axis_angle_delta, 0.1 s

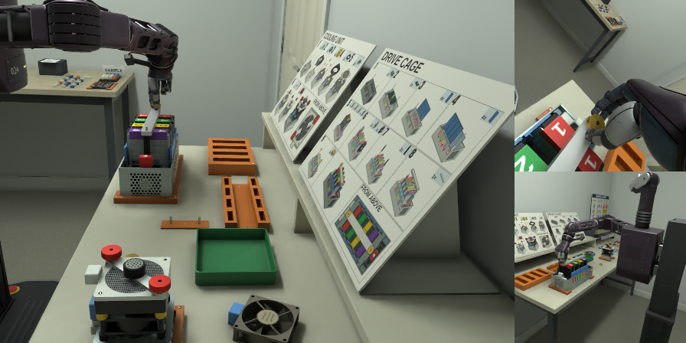R 454 20 176, 0 0 -100, -17 99 0, 19, tips 13 22 105, 20 53 106, 5 55 106, -8 34 51, -18 33 46. Base. Camera 585 -1165 458, 12 92 -37, 99 -11 6

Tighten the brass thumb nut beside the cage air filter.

position: 0.0 0.0 0.0; rotation: -0.38 -0.34 0.86 0.1; gripper: 0.4; thumb: 0.2 1.4 -0.3; index: -0.1 -0.5 -0.2; middle: 0.0 -0.7 -0.2; ring: 0.0 0.0 -0.2; little: 0.0 0.1 -0.2
base: 0.0 0.0 0.0
